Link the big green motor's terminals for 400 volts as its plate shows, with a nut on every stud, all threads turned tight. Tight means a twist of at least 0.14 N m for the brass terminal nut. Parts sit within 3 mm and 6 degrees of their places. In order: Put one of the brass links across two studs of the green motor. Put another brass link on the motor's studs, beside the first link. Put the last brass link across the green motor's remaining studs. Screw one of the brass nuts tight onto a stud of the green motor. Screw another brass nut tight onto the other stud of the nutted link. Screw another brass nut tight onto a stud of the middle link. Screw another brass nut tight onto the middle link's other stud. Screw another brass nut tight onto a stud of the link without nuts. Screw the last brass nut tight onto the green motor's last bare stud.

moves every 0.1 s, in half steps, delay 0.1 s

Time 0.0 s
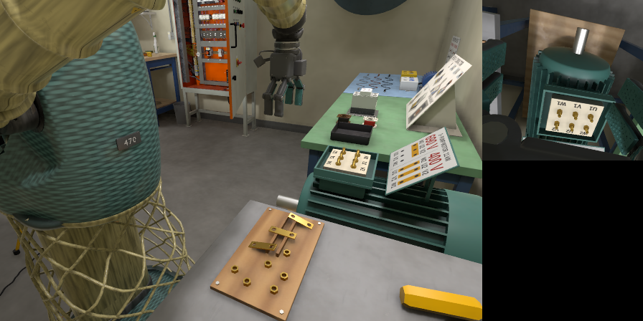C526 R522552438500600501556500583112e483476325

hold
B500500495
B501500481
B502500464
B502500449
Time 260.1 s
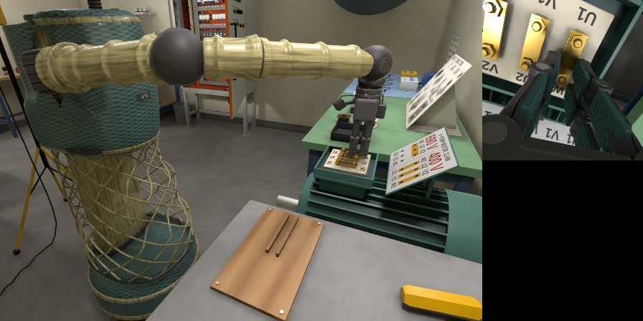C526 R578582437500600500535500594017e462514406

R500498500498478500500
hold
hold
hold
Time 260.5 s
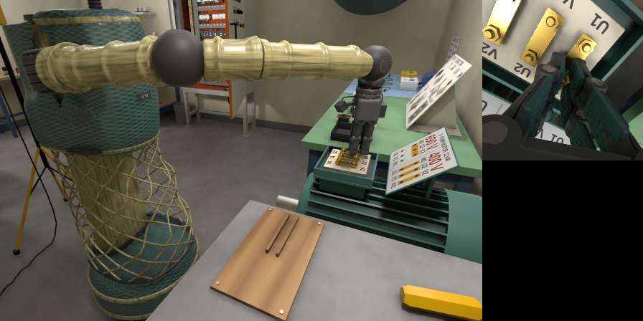C526 R578582437500600500519500598008e462515406

hold
R500498502500542500500
R500498502500584500500
R500498502500598500500
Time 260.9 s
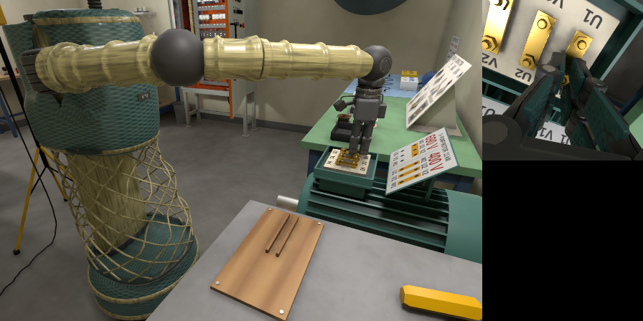C526 R578582437500600500549500587008e462514407

R500498502500598498500e500466508
R500498500500598498500e502456512
R500498500500598500500
R500498500500600500500
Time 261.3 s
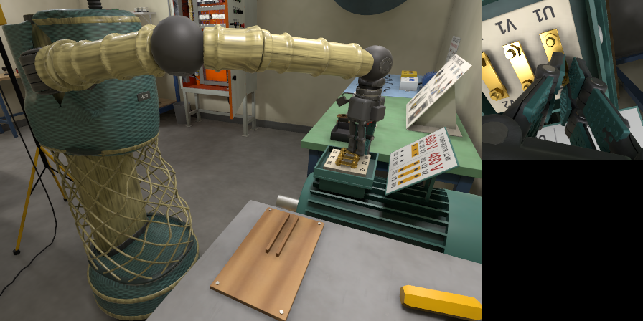C526 R578582437500600500596500530008e463508409

R500498500500600498500
R500498500500600498500
R500498500500600498500
R500498500500602498500
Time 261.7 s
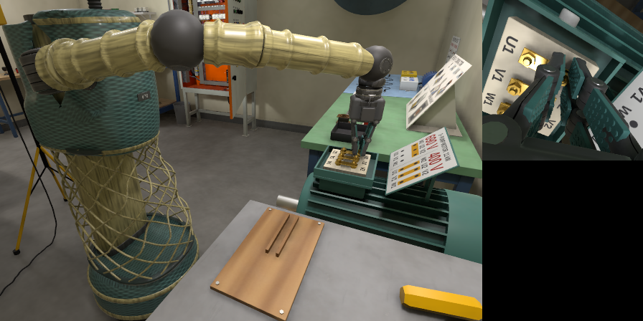C526 R578582437500600500589500455008e463506409

R500498500500602500500
R500498500500604500500e502478512
R500498500498604498500
R500498502498602500500
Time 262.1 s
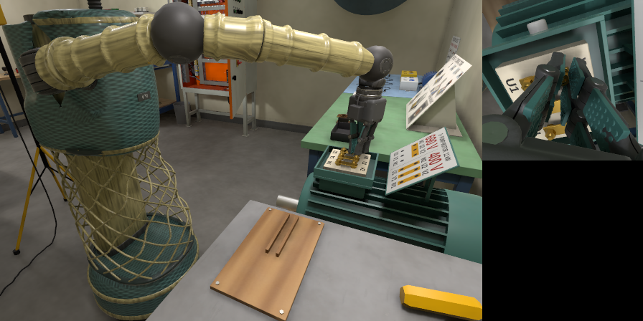C526 R578582437500600500530500405008e463502411

R500498500500604500500
R500498500500606498500
R500498500498606498500
R500498500500602500500
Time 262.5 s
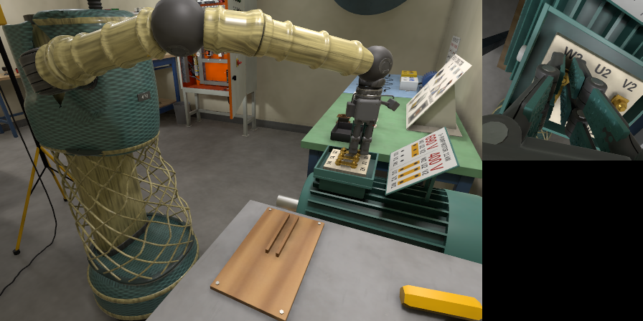C526 R578582437500600500453500412008e463499413

R500498500500604500500
R500498500498604498500
R500498500498604498500
R500498500500604500500
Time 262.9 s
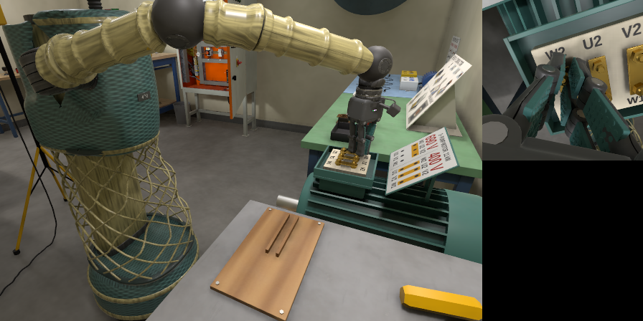C526 R578582437500600500404500472008e463495416

R500498500500604500500e504476520
R500498500498604500500
R500498500498594500500
R500496500500574498500
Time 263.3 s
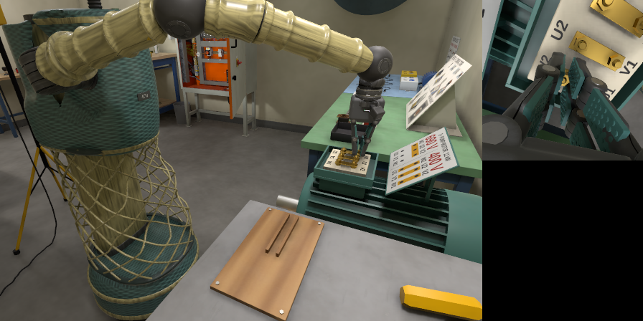C526 R578582437500600500408500540008e464491419

R500496500500550498510
R500496500500522500509
hold
hold
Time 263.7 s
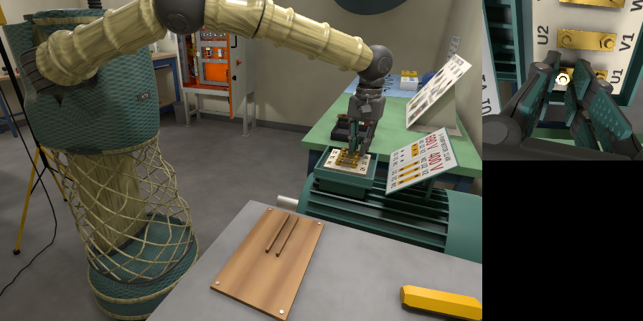C526 R578582437500600500425500566017e464489421

R500502500498480500500
R500500502498438500500
R500500502500408500500
R500500500500398502500
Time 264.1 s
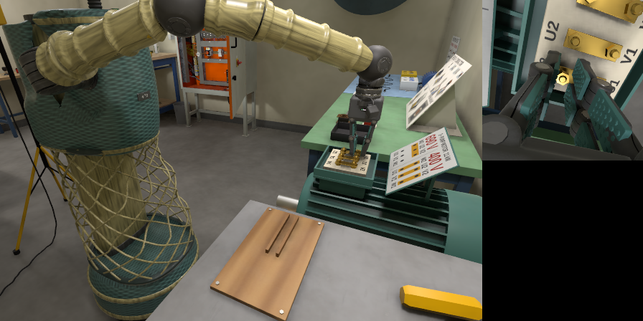C526 R578582438500600500408500539017e464490420

R498500498500396502500
R500500502500396500500
R500500502500396500500
R500500498500396502500
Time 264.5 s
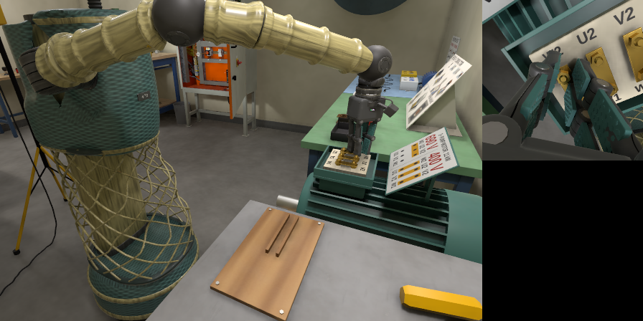C526 R578582437500600500412500452017e463496415

R500500500500398502500
R500498502500396500500e498512490
R498500502500396500500
R500500500500396500500
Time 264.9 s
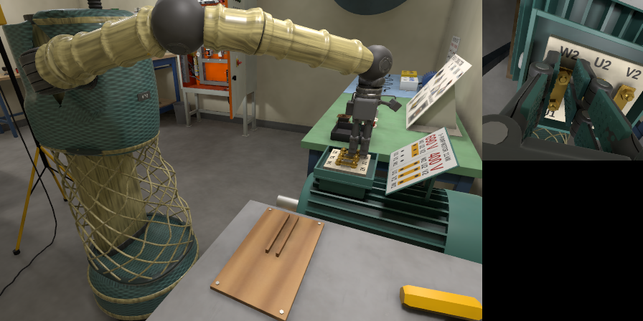C526 R578582437500600500463500407017e463498413

R500500500500396502500
R500500500500396502500
R500500500500396500500
R500500500500398500500
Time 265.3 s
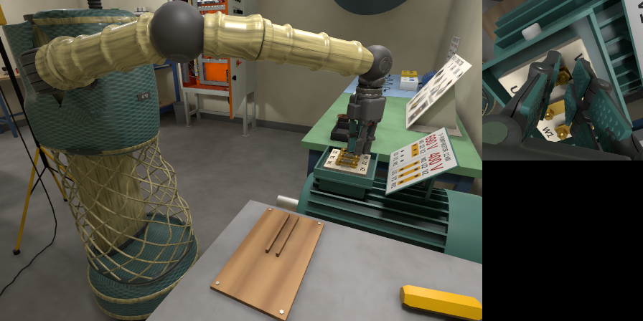C526 R578582437500600500549500413017e463503410

R500500500500400502500
R500498502500402502500
R500500502500400502500
R500500500500400500500
